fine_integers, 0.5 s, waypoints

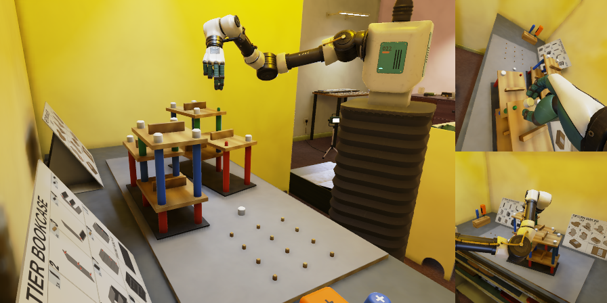R 448 -502 352, 0 0 -100, 79 61 0, 31, tips 15 24 124, 24 70 126, 6 69 125, -10 40 66, -22 39 60. Base. Camera 1352 179 450, -78 -55 -30, -58 82 1
44775,-50172,35203,13848,28197,-56,3058,1486,2386,12411,2384,6956,12558,612,6931,12516,-953,4001,6605,-2164,3924,5955,0,0,0

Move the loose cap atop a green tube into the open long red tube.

44726,-50199,35089,13850,28204,92,1348,1496,3063,12412,2387,5774,12565,610,5942,12520,-956,4001,6615,-2119,3869,5916,-3,-5,-3
